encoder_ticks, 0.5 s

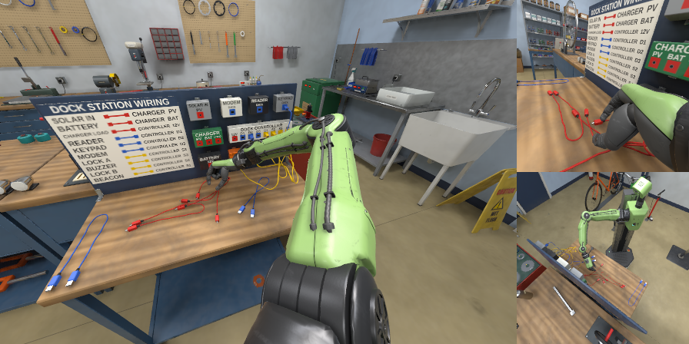R joints -32 104 85 26 123, 524 -453 96, 20 45 -87, 98 -2 22, 15, tips 15 25 124, 16 68 126, 6 43 74, -10 40 66. Torso joints 654. Base. Head -60 36. Camera 94 -76 546, 41 -70 -58, -86 -50 0
1688,3231,3015,2344,3447,15,15,25,124,16,68,126,6,43,74,-10,40,66,654,0,0,2048,1367,2452

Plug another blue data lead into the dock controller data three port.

1655,3177,2776,2738,3469,16,15,25,124,15,68,126,6,43,74,-10,40,66,654,0,0,2048,1368,2452
